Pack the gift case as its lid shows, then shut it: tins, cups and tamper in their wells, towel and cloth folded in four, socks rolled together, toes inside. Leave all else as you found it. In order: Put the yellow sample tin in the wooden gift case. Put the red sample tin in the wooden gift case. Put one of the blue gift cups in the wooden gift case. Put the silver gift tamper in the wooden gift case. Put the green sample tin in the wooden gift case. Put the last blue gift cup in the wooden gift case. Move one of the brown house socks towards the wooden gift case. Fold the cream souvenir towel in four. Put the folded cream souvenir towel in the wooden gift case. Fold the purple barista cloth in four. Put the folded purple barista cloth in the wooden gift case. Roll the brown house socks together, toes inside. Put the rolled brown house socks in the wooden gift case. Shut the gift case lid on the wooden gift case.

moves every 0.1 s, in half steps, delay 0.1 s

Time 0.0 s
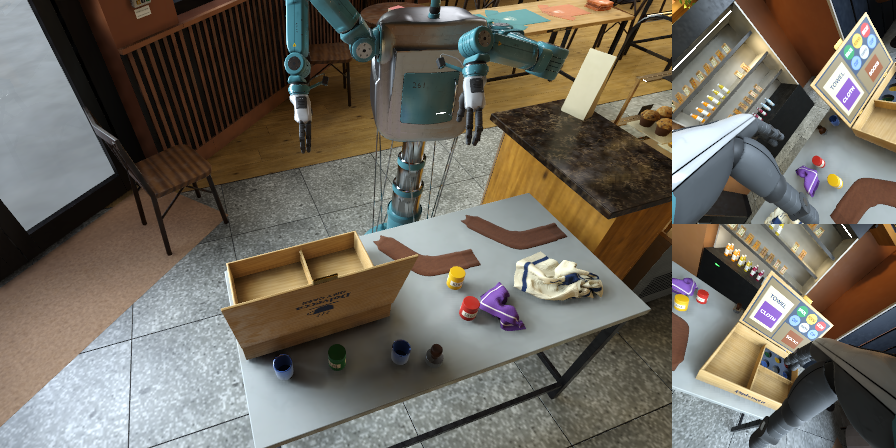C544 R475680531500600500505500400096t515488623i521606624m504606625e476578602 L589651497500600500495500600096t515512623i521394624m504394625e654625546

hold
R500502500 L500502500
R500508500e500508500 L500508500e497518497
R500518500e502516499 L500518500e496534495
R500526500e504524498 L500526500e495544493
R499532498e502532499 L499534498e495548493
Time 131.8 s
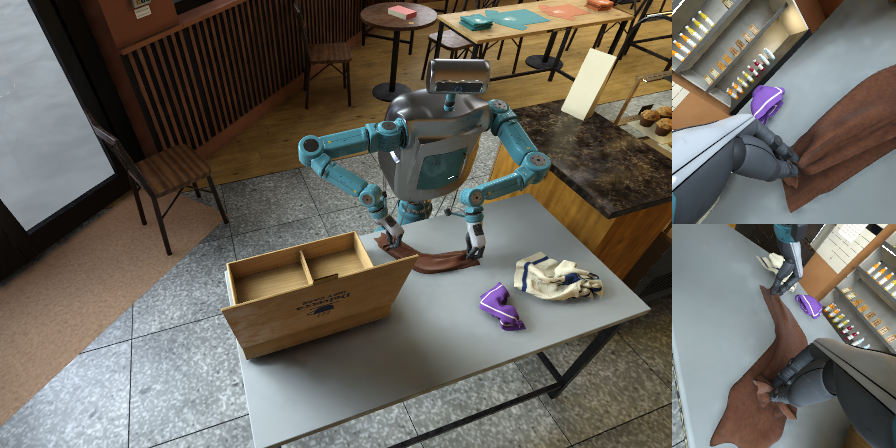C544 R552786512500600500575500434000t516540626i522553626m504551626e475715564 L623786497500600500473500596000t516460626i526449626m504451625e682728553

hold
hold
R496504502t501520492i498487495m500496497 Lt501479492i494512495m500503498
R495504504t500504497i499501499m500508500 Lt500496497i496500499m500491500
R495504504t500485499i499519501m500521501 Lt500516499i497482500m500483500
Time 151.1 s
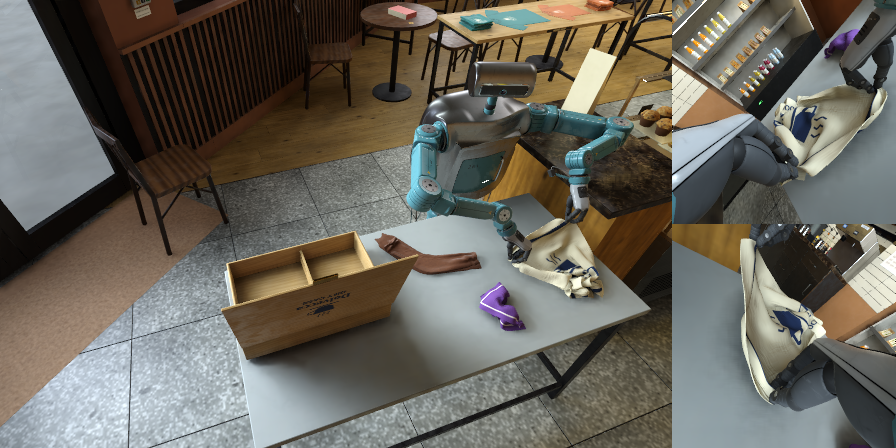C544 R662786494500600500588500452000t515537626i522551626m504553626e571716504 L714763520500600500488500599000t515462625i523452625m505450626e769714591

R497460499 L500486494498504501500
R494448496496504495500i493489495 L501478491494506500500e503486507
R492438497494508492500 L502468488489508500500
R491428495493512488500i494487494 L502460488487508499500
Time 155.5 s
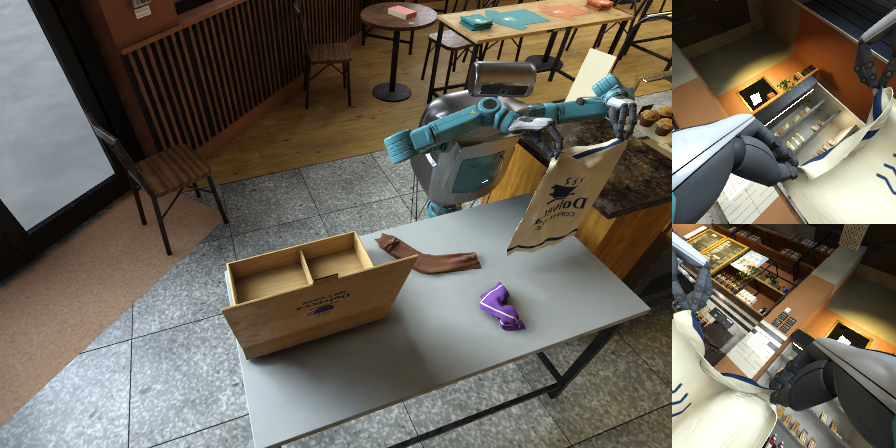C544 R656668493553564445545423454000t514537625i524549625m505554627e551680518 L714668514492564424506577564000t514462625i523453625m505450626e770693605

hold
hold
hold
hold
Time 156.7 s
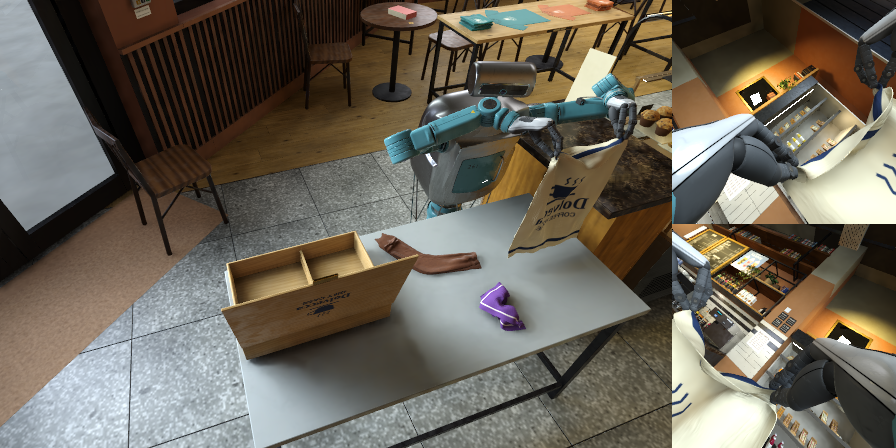C544 R656668493553564445545423454000t514537625i524549625m505554627e551680518 L714668514492564424506577564000t514462625i523453625m505450626e770693605

hold
hold
hold
hold
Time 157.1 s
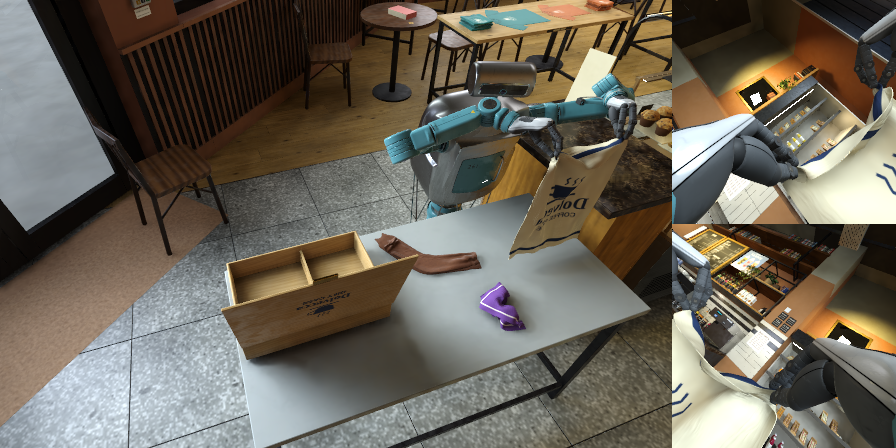C544 R656668493553564445545423454000t514537625i524549625m505554627e551680518 L714668514492564424506577564000t514462625i523453625m505450626e770693605

hold
hold
hold
R499500503
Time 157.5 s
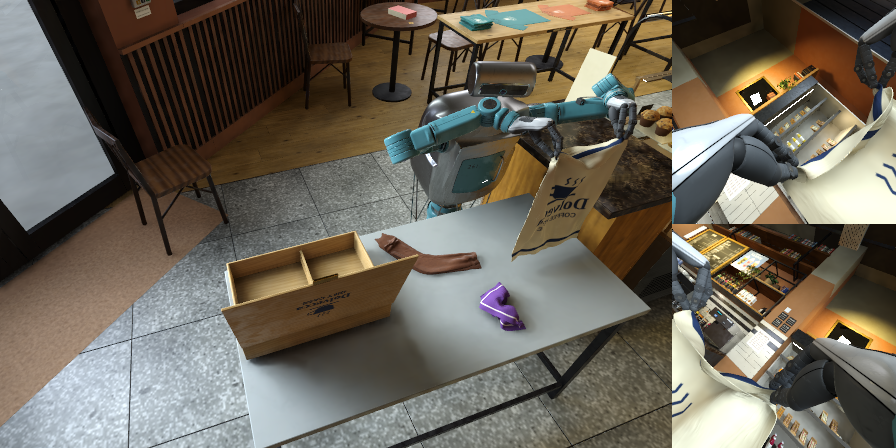C544 R656668493553564445545423454000t514537625i524549625m505554627e551680518 L714668514492564424506577564000t514462625i523453625m505450626e770693605

R499500503503500501500 L501500502502500499500
R498500505504500505500 L500500504504500500500
R495500509508500508500 L499500509511500500500
R492500512511500511500 L497500514516500498500
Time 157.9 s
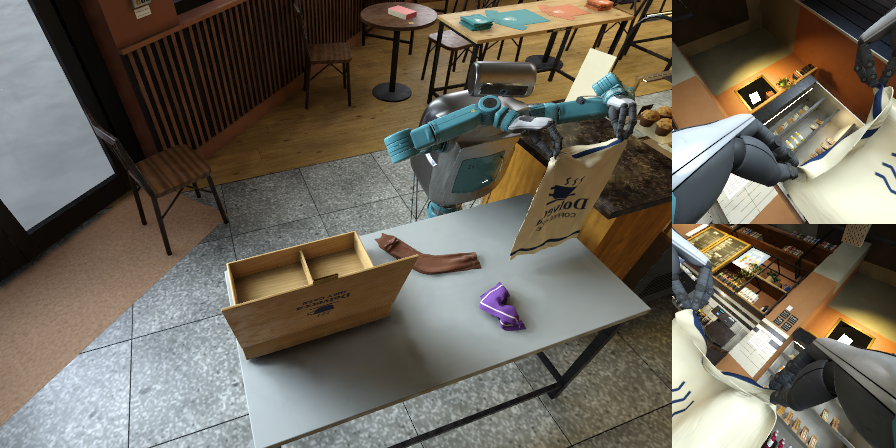C544 R656669494552567446547425452000t514537625i524549625m505554627e551680519 L714669514492566426506575566000t514462625i523452625m505450626e770693605

R491500515513500512500 L497500519518500497500
R492500516514500514500 L497500519519500499500
R493500516514500514500 L499502518519500499500
R493502516514500514500 L499502518521500498500
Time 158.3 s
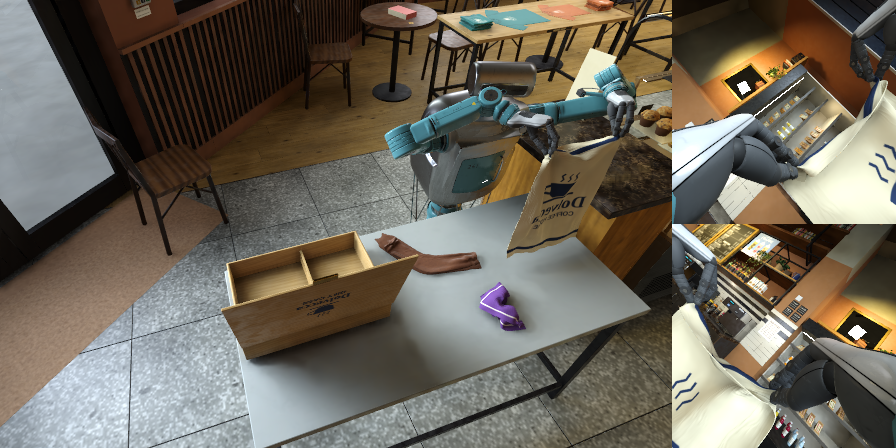C544 R654669498545576453553435445000t514537625i524549625m505554627e551677520 L714669519493576435507565575000t514462625i523452625m505450626e768690604

R491502515514500514500 L496502517521500498500
R491502515514500514500 L496502517521500498500
R493500514514500514500 L498500516519500499500
R495500513512500513500 L500500515516500498500
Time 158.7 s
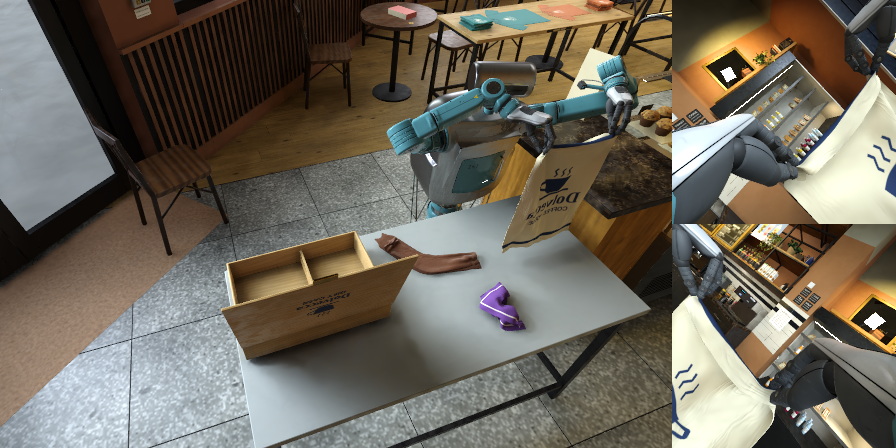C544 R652670501538584461558445440000t514537625i524549625m505554627e553673521 L713670522495584446508554584000t514462625i523452625m505450626e767686603

R496502510508500510500 L500500511513500499500
R496500506507500506500 L499502507508500499500
R497500503
Ri495487494 L500500500502500499500
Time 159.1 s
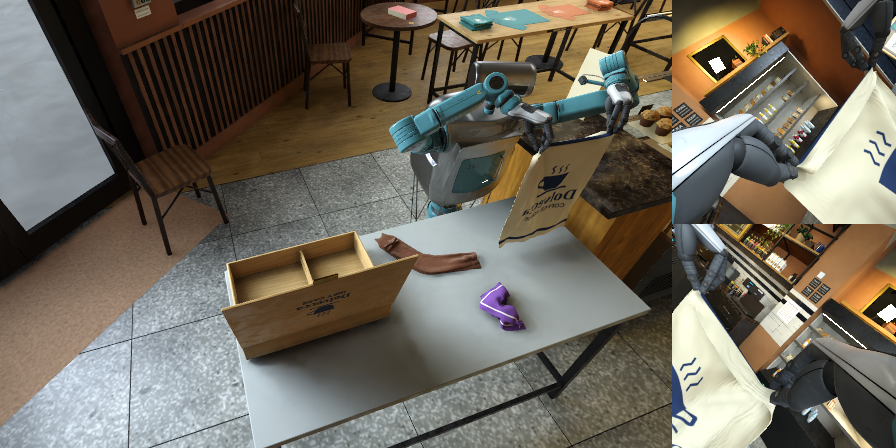C544 R651670503532589468562454436000t514537625i524549625m505554626e555671522 L713670525495589454509546588000t514462625i523452625m505450626e766683601

R500500500
hold
hold
hold
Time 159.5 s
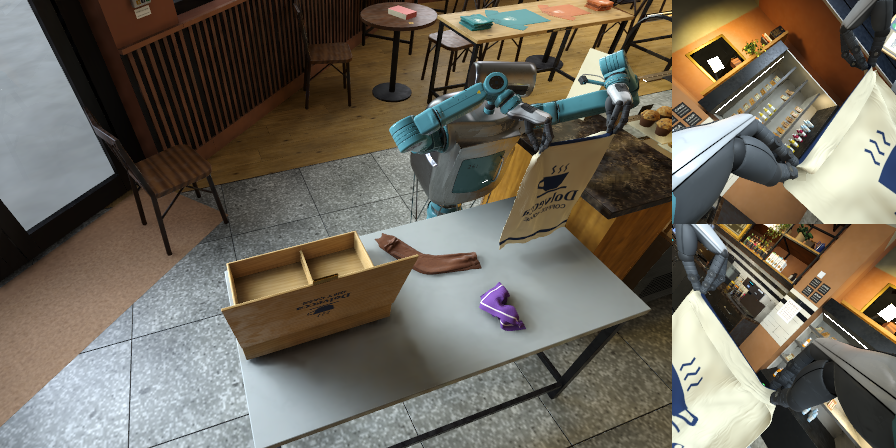C544 R651670503532589467562454436000t513537625i523549625m505554626e555671522 L713670525495589455509545589000t514462625i523452625m505450626e765683601

hold
hold
hold
hold
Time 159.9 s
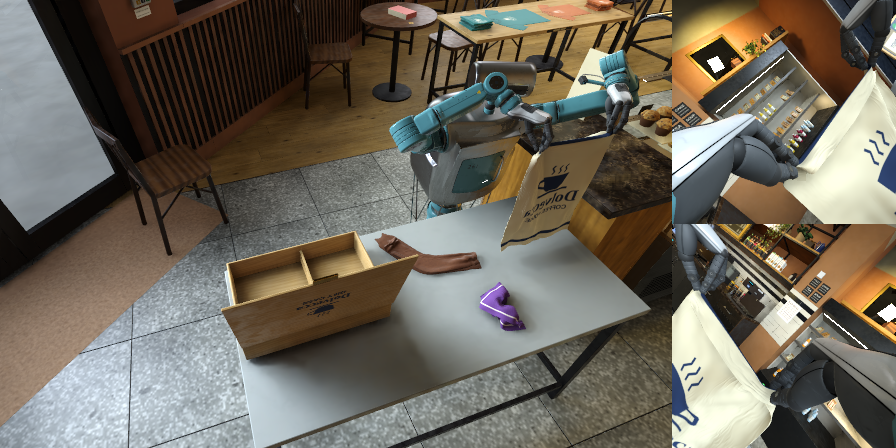C544 R651670503532589467562454436000t513537625i523549625m505554626e555671522 L713670525495589455509545589000t514462625i523452625m505450626e765683601

hold
hold
hold
hold
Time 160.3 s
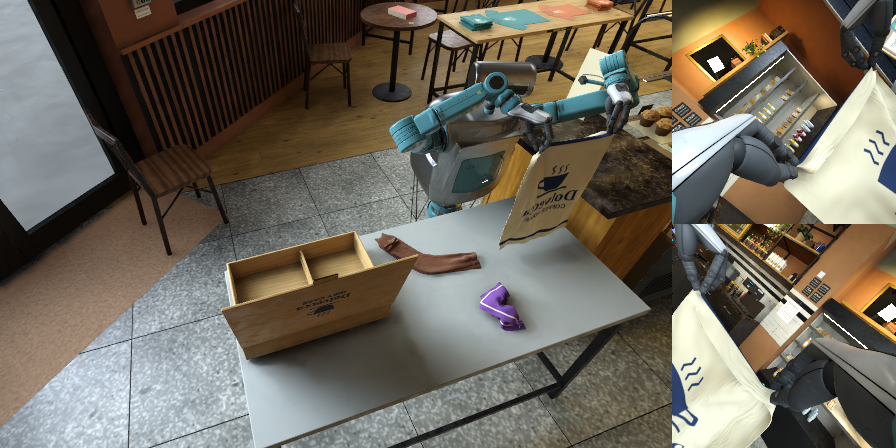C544 R651670503532589467562454436000t513537625i523549625m505554626e555671522 L713670525495589455509545589000t514462625i523452625m505450626e765683601

hold
hold
hold
hold
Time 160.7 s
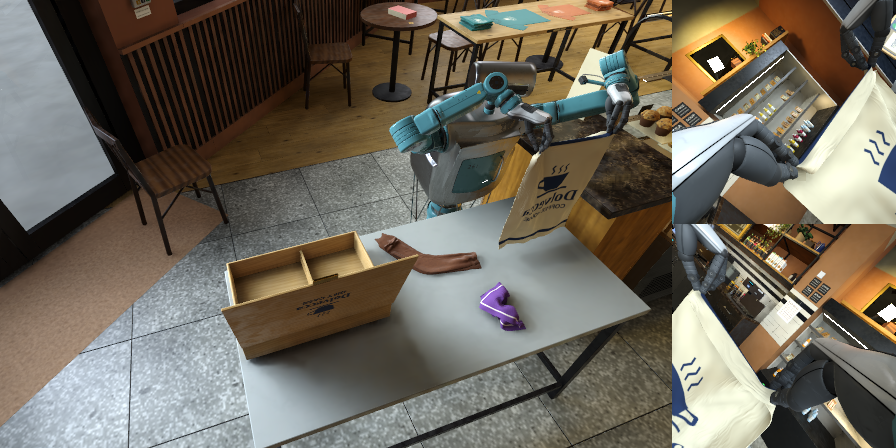C544 R651670503532589467562454436000t513537625i523549625m505554626e555671522 L713670525495589455509545589000t514462625i523452625m505450626e765683601

hold
hold
hold
hold
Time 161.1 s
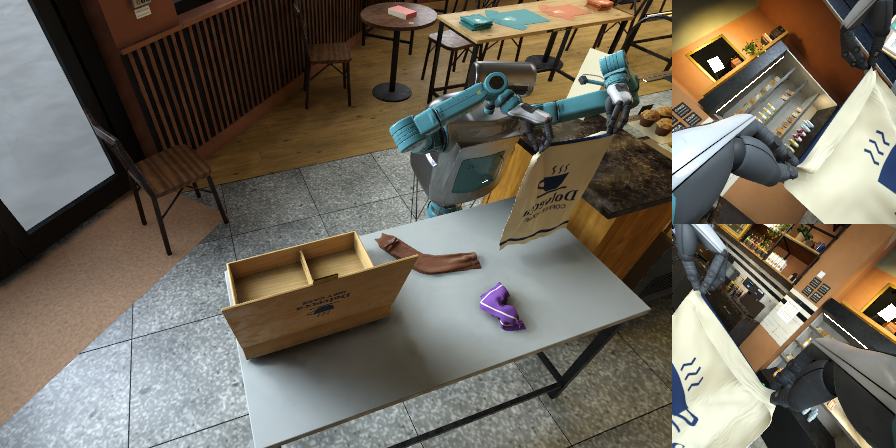C544 R651670503532589467562454436000t513537625i523549625m505554626e555671522 L713670525495589455509545589000t514462625i523452625m505450626e765683601

hold
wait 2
R498502505 L498502505
R495504513e492496508 L495506513
R491508525e487494512 L492510527
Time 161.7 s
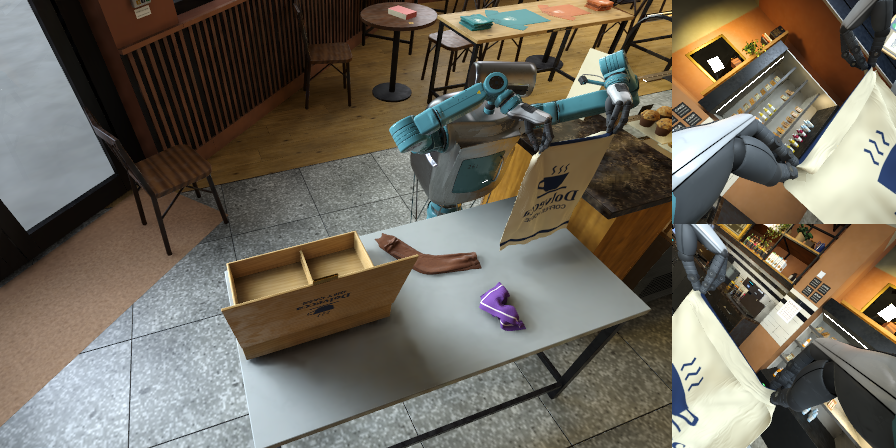C544 R650670504532589467562454436000t513537625i523549625m505554626e555671522 L713670525495589455509545589000t514462625i523452625m505450626e765683601

R487514536 L489512537
R485516543 L487514542
R483516544 L485516543
R483518544 L483518544e505502528
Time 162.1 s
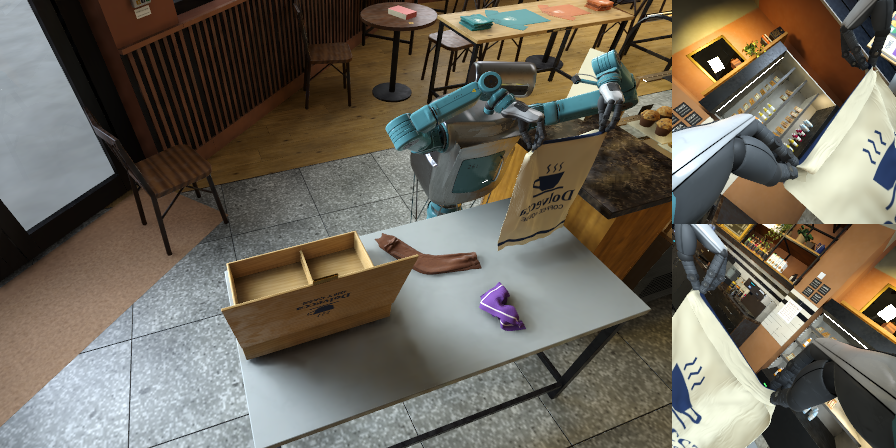C544 R648673511532589467562454436000t513537625i523549625m505554626e552671524 L711673532496589455509546589000t514462625i523452625m505450626e767684605

R485518543 L483516544
R486516540501500502500 L486516540
R487518538 L488518535503500501500
R490520532503500503500 L490520532504500500500
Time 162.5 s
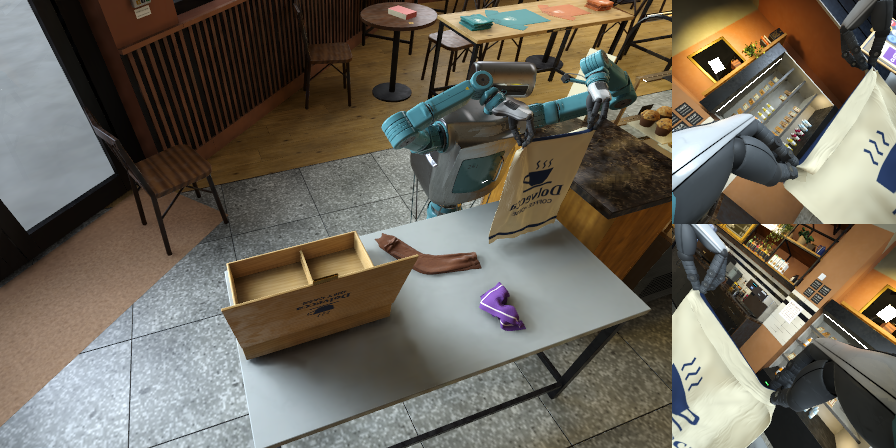C544 R645677520532589467562454436000t513537625i523549625m505554626e549670526 L707677542496589455509546588000t514462625i523452625m505450626e768685610

R490518528503500503500 L490518528
R492518523503498503500 L490518523504500498500
R494520518 L494520518
R498522505503500503500e494500502 L498522505503500501500
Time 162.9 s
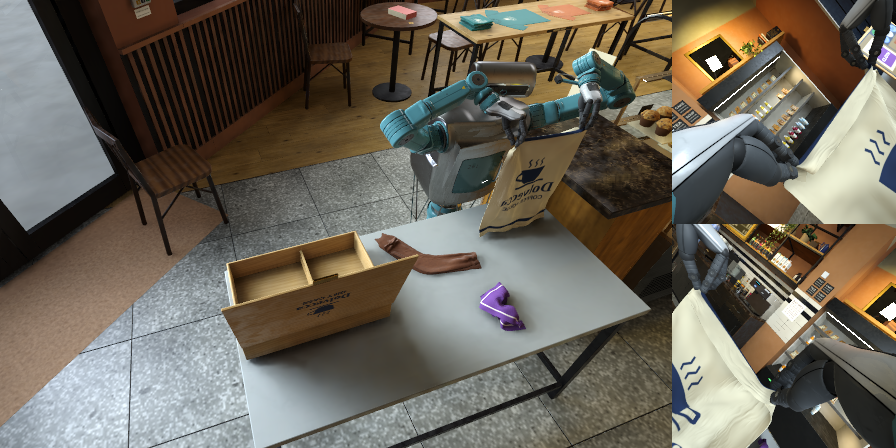C544 R643680526531590468562456435000t513537625i523549625m505554626e548670527 L705680547496590456509544589000t514462625i523452625m505450626e768686613

R502522495 L502522495503500501500
R507522484 L507522484
R507522475 L508522477
R508522473 L510522472
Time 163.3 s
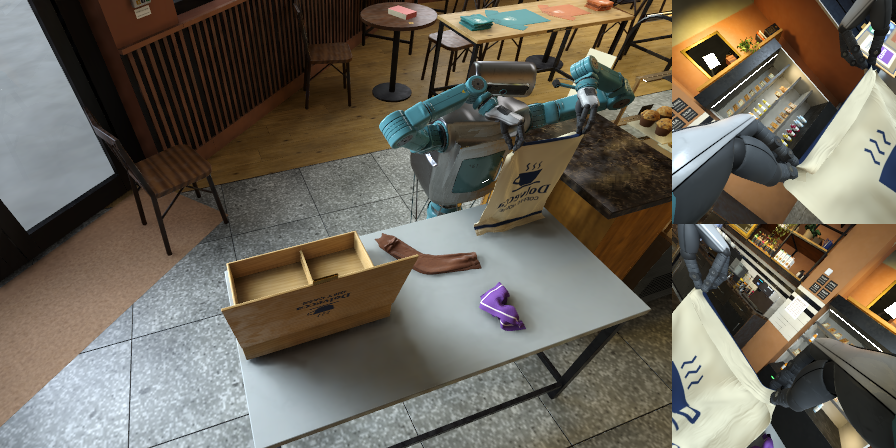C544 R643686526529591470563458435000t513537625i523549625m505554626e548671527 L705686547496591458509543590000t514462625i523452625m505450626e769688614

R510524472 L509524470
R512528467 L512528467502500499500
R513532462501500502500 L513530464
R514532460502500504500 L514532462504500498500
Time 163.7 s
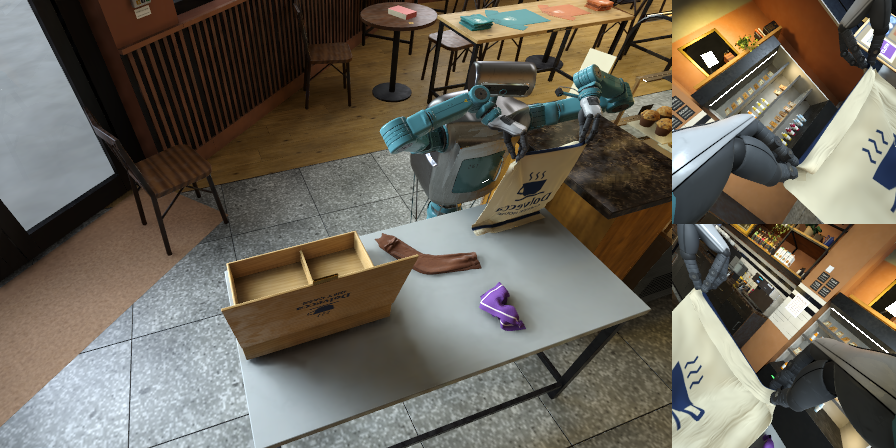C544 R645690520529591470563458435000t513537625i523549625m505554626e548674524 L707690542496591458509542590000t514462625i523452625m505450626e770691613

R514532460503500503500 L514532460504500500500
R516532459 L515534457
R515532457501500502500e505518487 L515534457502500499500e503510490
R514532460502500504500e506514489 L516532459504500498500
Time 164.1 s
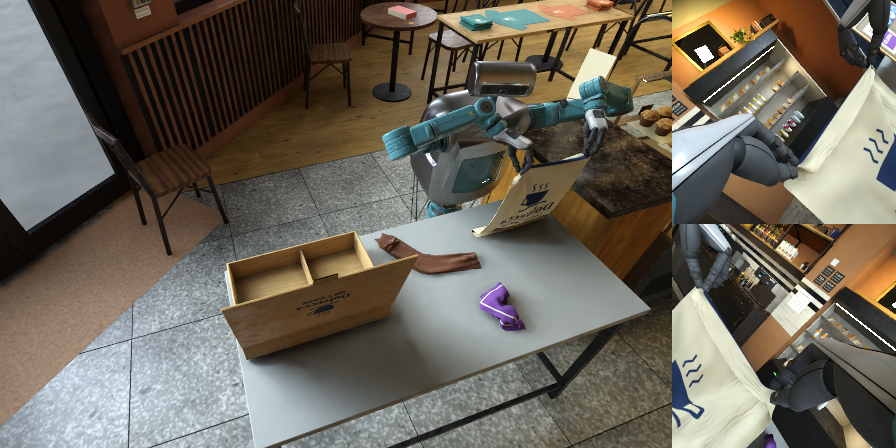C544 R648698511528592472564461434000t513537625i523549625m505554626e550679520 L710698532496592461509539591000t514462625i523452625m505450626e771695610

R513532464 L515528463
R510520477 L510520477
R503506490
R498498501500500500500 L498500501500500500500
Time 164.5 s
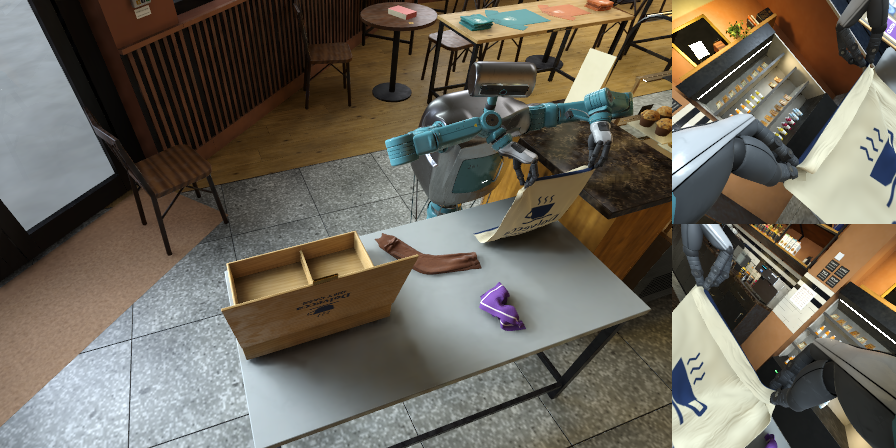C544 R651704504526593473565462434000t513537625i523549625m505554626e551682517 L713704525496593463509538592000t514462625i523452625m505450626e771697608

hold
hold
hold
R506514482 L506512482
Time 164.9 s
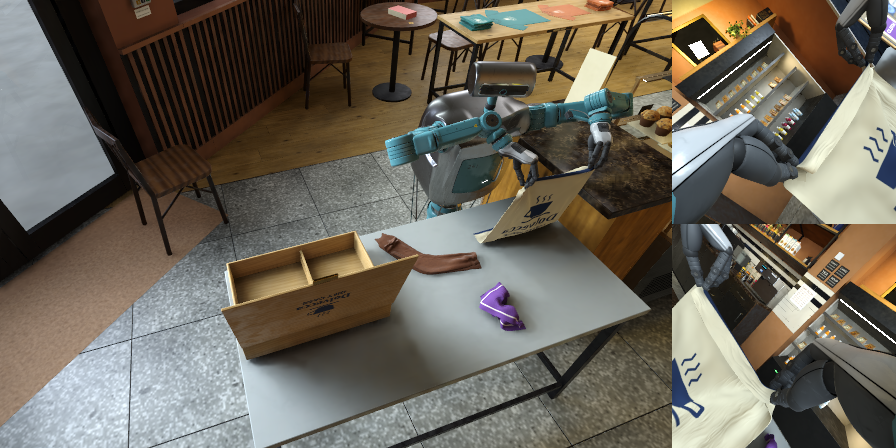C544 R651704503526593473565462434000t513537625i523549625m505554626e551682517 L713704525496593463509538592000t514462625i523452625m505450626e771697607

R512528465503500501500 L513526464502500499500
R517534456503500503500 L517536456504500500500
R515534457503500503500 L516534459504500500500
R514532460 L514532462504500498500
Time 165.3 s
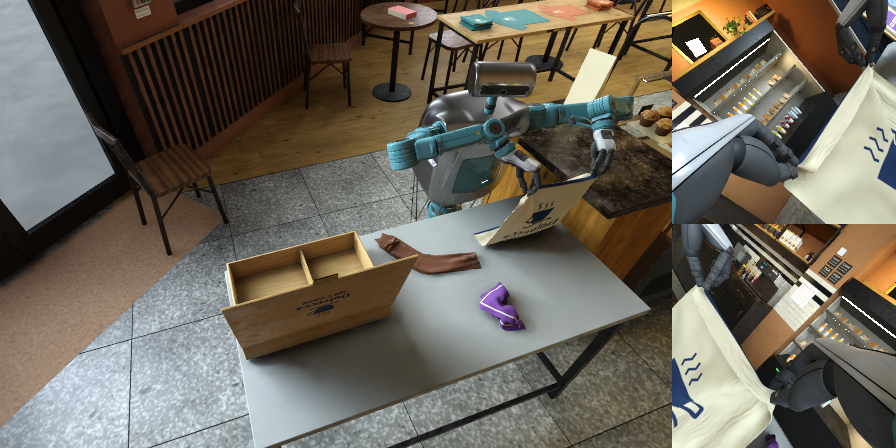C544 R653709497525593474565464433000t513537625i523549625m505554626e553685515 L715709519496593464509536593000t514462625i523452625m505450626e771698605

R514534460501500502500 L514534460504500498500
R514536460503500503500e515512489 L514536460
R514536462503500503500e511510491 L514536460504500500500
R514536462503500503500 L514536462
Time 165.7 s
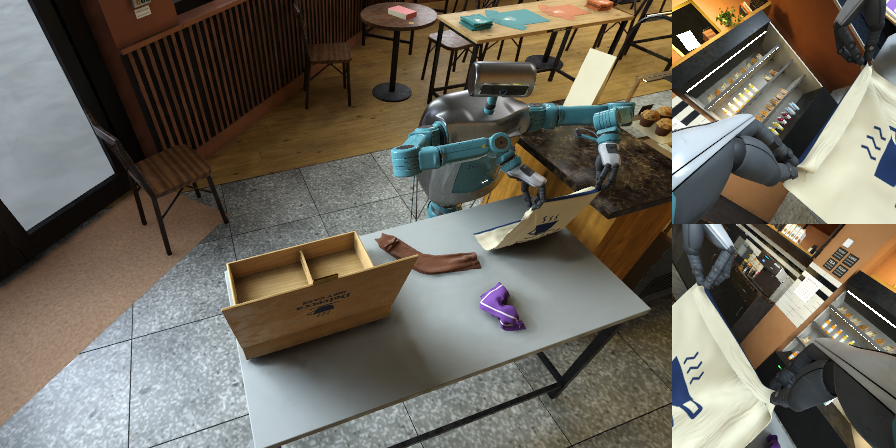C544 R656716489523594476566467432000t513537625i523549625m505554626e555689512 L718716510496594467509533594000t514462625i523452625m505450626e770701600

R514538460503500503500 L514538462504500498500
R514536462503500503500 L514536462504500498500e493504477
R513536462502500504500 L513536462504498500500
R513536462502500504500 L513536462504498500500
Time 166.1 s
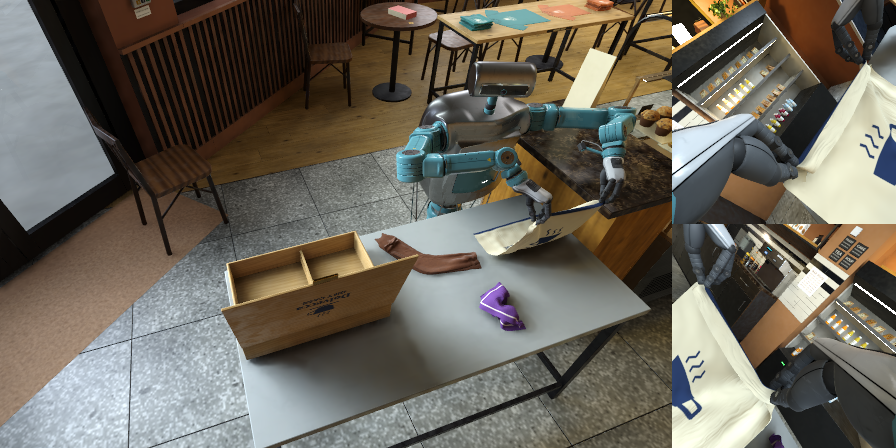C544 R659724480521595479566470431000t513537625i523549625m505554626e559693510 L721724502497595470510530595000t514462625i523452625m505450626e769703595

R513538462503500503500 L514538462506500498500
R514536462503500503500 L514536462506500498500
R514536462504500505500 L513536462504500500500
R513536462 L513536462504500500500
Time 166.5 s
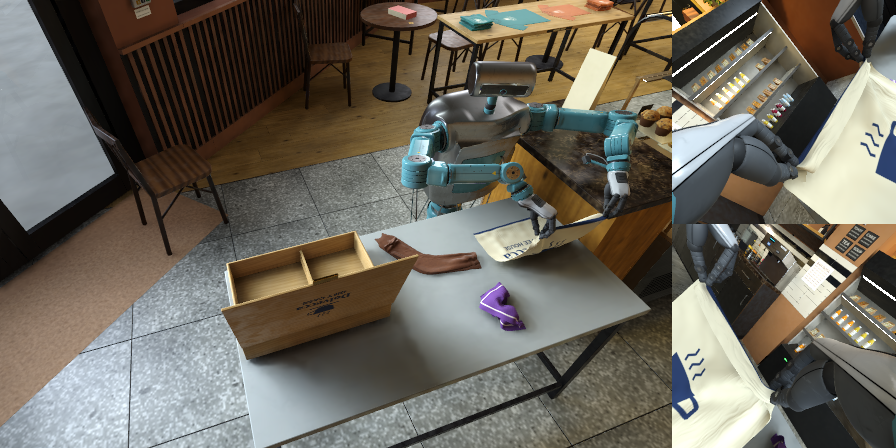C544 R662732472518596481567474431000t513537625i523549625m505554626e563696507 L724732494498597474510526596000t514462625i523452625m505450626e768706589

R513538462503500503500 L514538462504500498500
R512538461503500503500 L514536462504500498500
R514536462503500503500e527508493 L514536462504500500500
R514536462503500503500e527512493 L514536462504500500500
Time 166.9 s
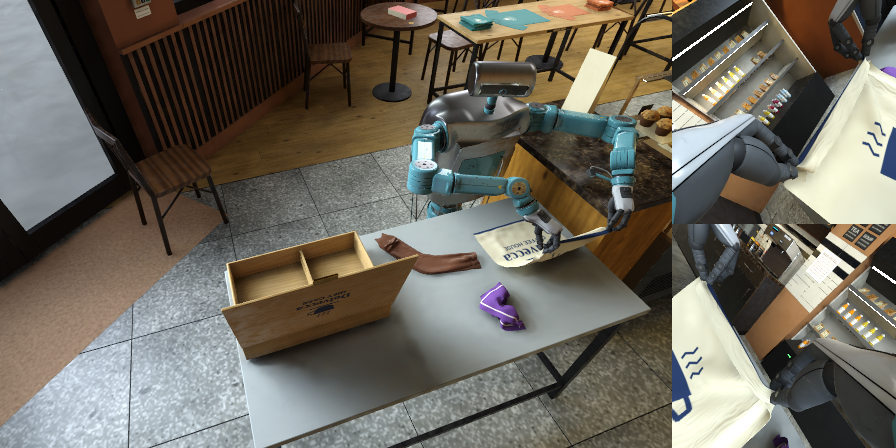C544 R664740464516597484568478430000t513537625i523549625m505554626e569700505 L727740486498597478510523597000t514462625i523452625m505450626e765709584

R513534462502500504500e529516492 L513538462504500498500
R513536462502500504500e530514494 L513536462504500498500
R512532465503500503500e528516495 L512532467504500498500
R509524475e522516495 L510522477502500499500
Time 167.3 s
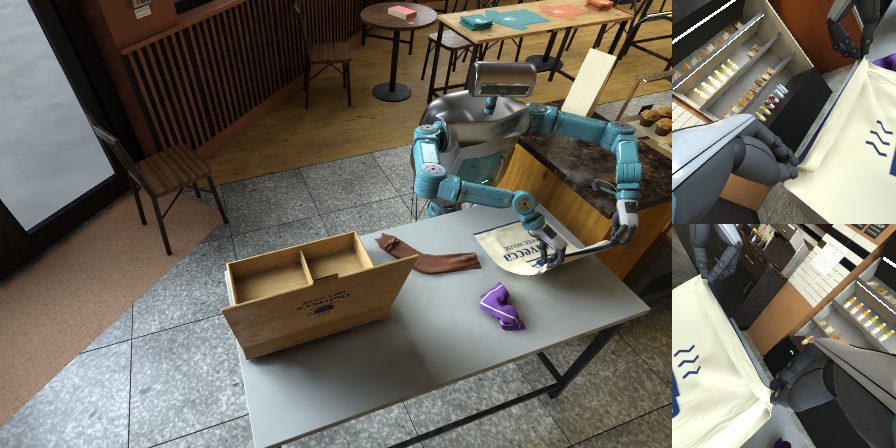C544 R667748456513598486569481430000t513537625i523549625m505554626e575703504 L730748477498598481510519598000t514462625i523452625m505450626e762711577

R505516485e512510497 L507514484502500499500
L503506492
R499500498
hold
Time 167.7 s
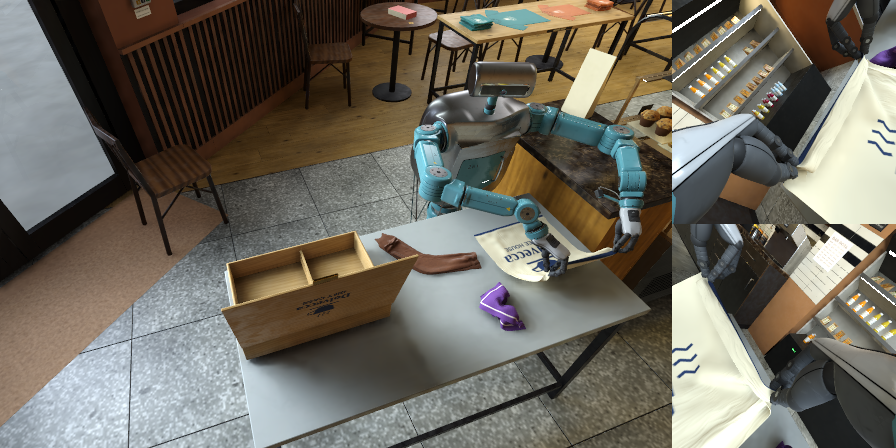C544 R669752452512598488569482430000t513537625i523549625m505553626e578705503 L731752474498598483510517598000t514461625i523452625m505450626e759713574

hold
hold
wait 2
R499498507501500502500 L497498508
R493496516 L493496516502500499500
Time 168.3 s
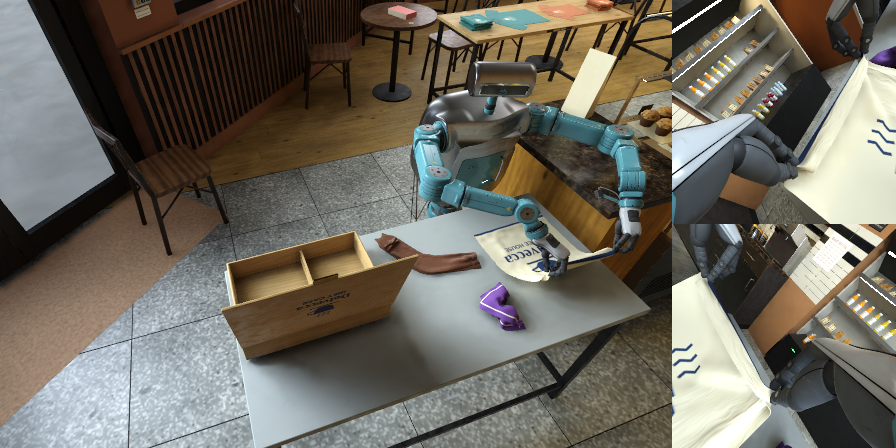C544 R669752452512598487569482430000t513537625i523549625m505553626e578705503 L731752474498598483510518598000t514461625i523452625m505450626e760713574

R490492528503500503500 L492492527504500498500e508486514
R486490538503500503500 L487490538506500500500
R483488544504500505500 L483488544506500500500
R484490545504500505500 L484490545506500500500
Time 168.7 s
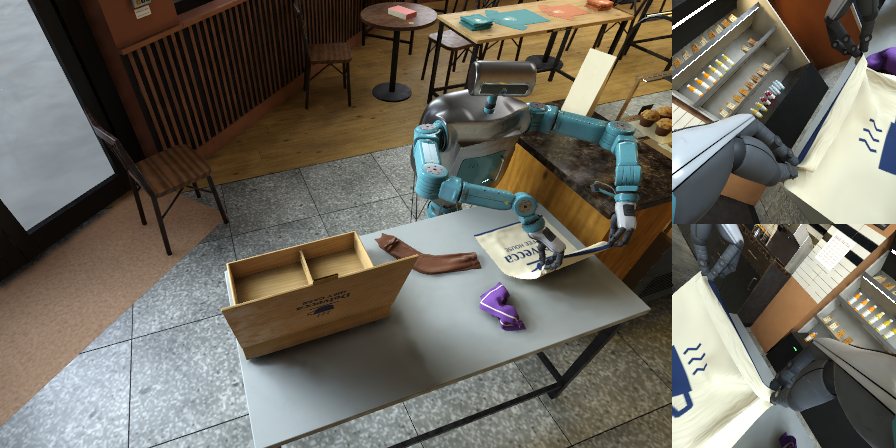C544 R667750458511599489569484429000t513537625i523549625m505553626e575703504 L729750479499599485510515598000t514461625i523452625m505450626e761711577

R486490545506500504500 L486488545506500500500
R484490545506500504500 L484488545506500500500
R483492544504500505500 L483492544506500500500
R483496544504500505500 L483498544506500500500
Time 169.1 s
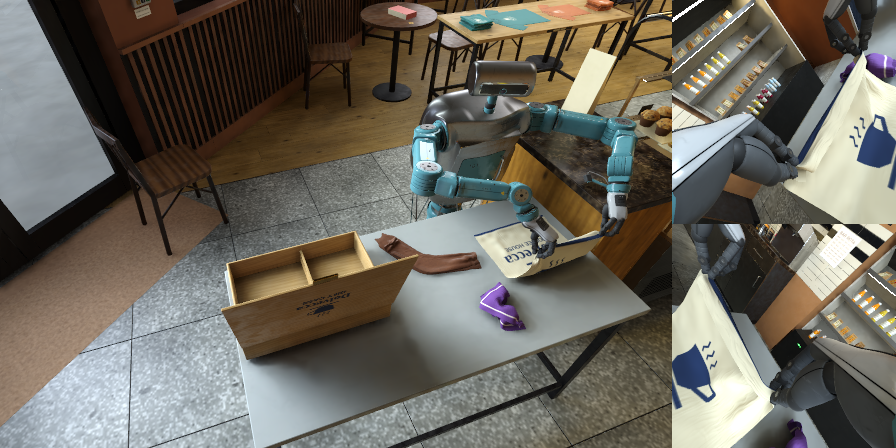C544 R663748469508599492569489429000t513537625i523549625m505553626e571701505 L725748490499599489510511599000t514461625i524452625m505450626e764709582

R485504543504500505500e484490504 L484504541
R486510540e486492503 L486510540504500500500e511498521
R486516540503500503500 L486516540506500500500e507494517
R486516538503500503500 L486518540506500500500
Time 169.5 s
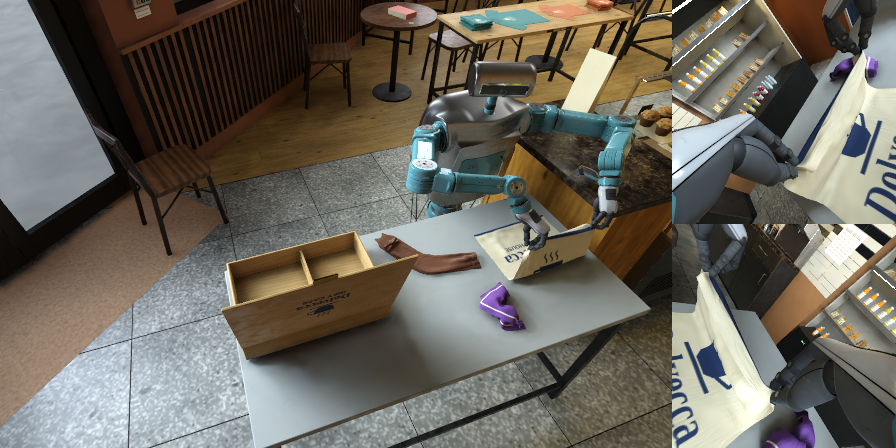C544 R660749478505600494569492428000t513537625i523549625m505553626e567699506 L722749500499600493510507599000t514461625i524452625m505450626e767709586

R486518540504498505500 L486518538504500500500
R488520539506498504500 L487520538504500500500
R487520538 L487520538506500500500
R486518538503500503500 L486518540
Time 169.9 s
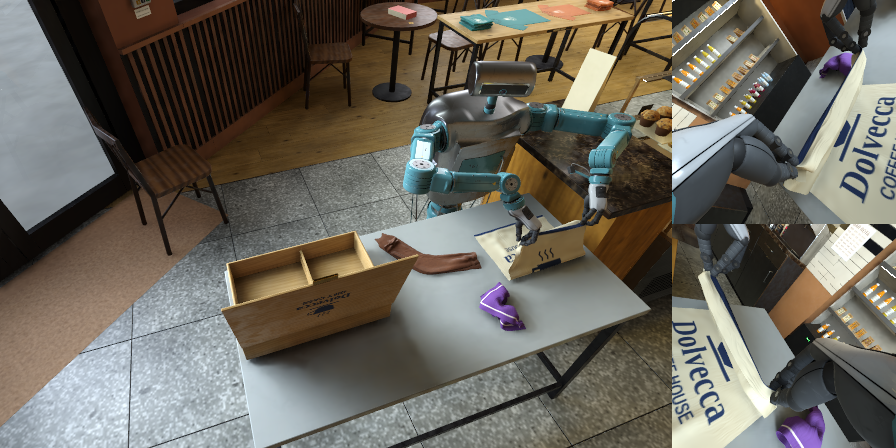C544 R657753486503600497570496429000t513537625i523549625m505553626e565700506 L719753508499600496510504599000t514461625i524452625m505450626e768709590

R486518538504500505500 L486518538504500498500
R487516536 L487516536504500500500
R490514528 L492512527504500500500
R492508518503500501500 L494508518
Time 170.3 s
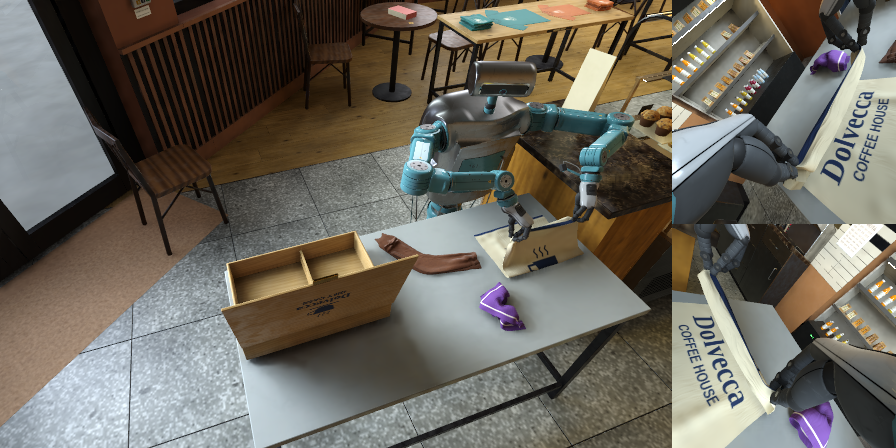C544 R654757494501600499570499428000t513537625i523549625m505553626e563702506 L716757516500600499509501600000t514461625i524452625m505450626e769711594

R497504508
R501502502501500502500 L499502503
R500500500
hold
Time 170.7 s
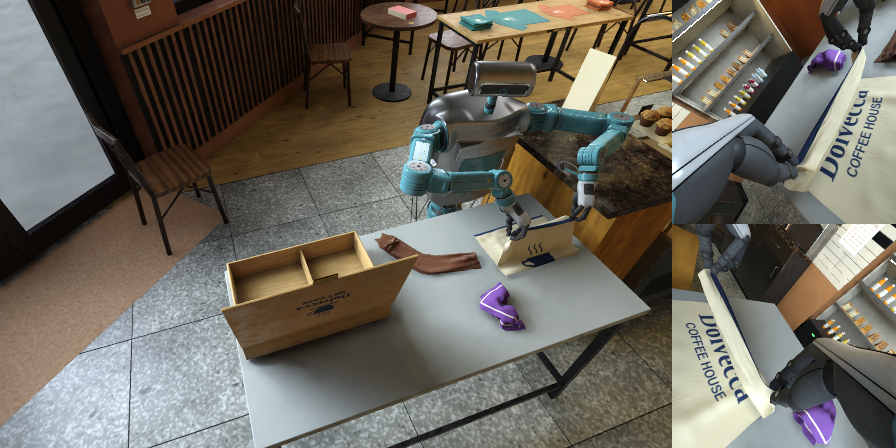C544 R653758496500600500570500428000t513537625i523549625m505553626e563702506 L715758518500600499510501600000t514461625i524452625m505450626e770711595

hold
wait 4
R503498492499500498500 L503498492
R506494482 L508494482497500499500
R510490468497500497500e506492500 L512488467496500500500
